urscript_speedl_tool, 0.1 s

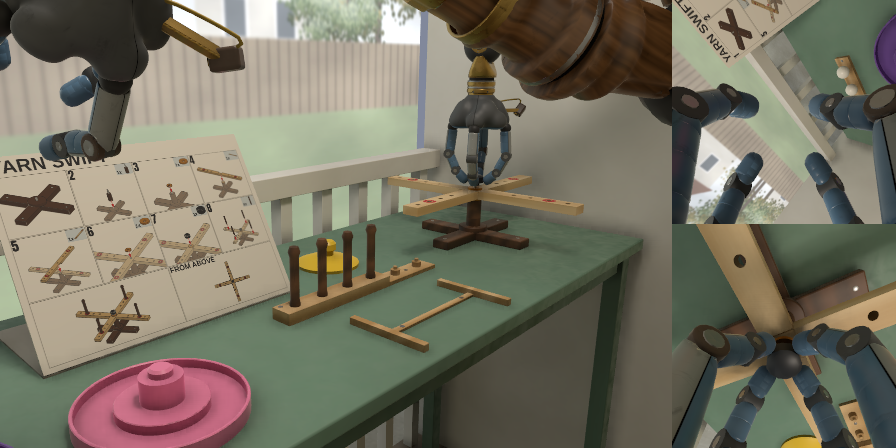R 314 238 1335, 0 100 0, -39 0 -92, 31, tips 0 -25 180, 25 0 179, 0 26 180, -25 0 180. L -260 25 517, -64 58 50, 54 81 -24, 70, tips 0 45 179, 45 0 179, 0 -45 179, -45 0 179. Base. Camera 382, 0 25 97, 100 0 0

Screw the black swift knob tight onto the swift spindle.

speedl(in_tool([0.000, 0.000, 0.000, 0.00, 0.00, 0.00]), a=5) # right
rq_move(237) # right
set_thumb([0.000, 0.047, -0.022]) # right
set_index([-0.069, -0.001, -0.032]) # right
set_middle([0.000, -0.070, -0.030]) # right
set_ring([0.063, 0.000, -0.032]) # right
speedl(in_tool([0.000, 0.000, 0.000, 0.00, 0.00, 0.00]), a=5) # left
rq_move(164) # left
set_thumb([0.000, 0.000, 0.000]) # left
set_index([0.000, 0.000, 0.000]) # left
set_middle([0.000, 0.000, 0.000]) # left
set_ring([0.000, 0.000, 0.000]) # left
set_base([0.000, 0.000, 0.00])
